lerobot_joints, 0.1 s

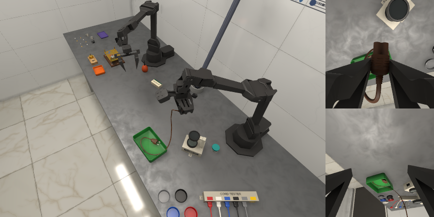R joints 26 -2 98 25 66 -52, 397 -217 223, 12 49 -86, -95 31 5, 66. L joints 32 10 63 -1 106 10, 400 257 300, 3 0 -100, 37 93 1, 19. Camera 757 597 926, -38 -50 -78, -81 58 2
{"right_j1.pos": 26.0, "right_j2.pos": -1.7, "right_j3.pos": 97.6, "right_j4.pos": 25.1, "right_j5.pos": 66.0, "right_j6.pos": -51.8, "right_grip.pos": 100, "left_j1.pos": 32.5, "left_j2.pos": 9.8, "left_j3.pos": 62.7, "left_j4.pos": -0.9, "left_j5.pos": 106.0, "left_j6.pos": 10.2, "left_grip.pos": 29}

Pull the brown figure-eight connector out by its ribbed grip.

{"right_j1.pos": 26.0, "right_j2.pos": -1.7, "right_j3.pos": 97.6, "right_j4.pos": 25.1, "right_j5.pos": 66.0, "right_j6.pos": -51.8, "right_grip.pos": 100, "left_j1.pos": 34.5, "left_j2.pos": 13.7, "left_j3.pos": 58.8, "left_j4.pos": 2.0, "left_j5.pos": 104.1, "left_j6.pos": 24.9, "left_grip.pos": 13}
